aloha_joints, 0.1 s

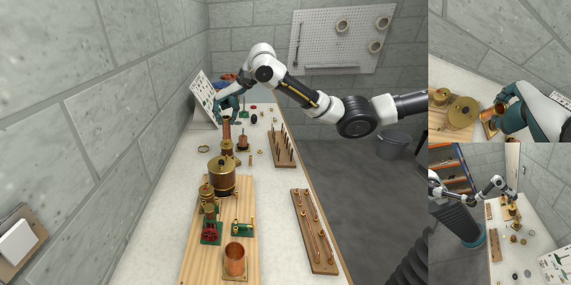R joints 54 31 69 8 -89 19, 588 -534 286, 1 1 -100, 81 -59 1, 19, tips 15 28 124, 25 62 126, 6 62 125, -11 43 56, -22 42 51. Torso joints 450. Base. Camera 763 83 592, -17 -84 -52, -97 24 -6
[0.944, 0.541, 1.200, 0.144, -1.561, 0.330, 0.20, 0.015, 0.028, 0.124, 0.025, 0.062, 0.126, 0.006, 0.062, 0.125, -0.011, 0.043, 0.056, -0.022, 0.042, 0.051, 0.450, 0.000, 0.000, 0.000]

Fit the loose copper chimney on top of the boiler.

[0.983, 0.457, 1.129, -0.007, -1.549, 0.439, 0.05, 0.018, 0.051, 0.117, 0.022, 0.049, 0.121, 0.006, 0.053, 0.121, -0.011, 0.043, 0.056, -0.021, 0.041, 0.051, 0.450, 0.000, 0.000, 0.000]
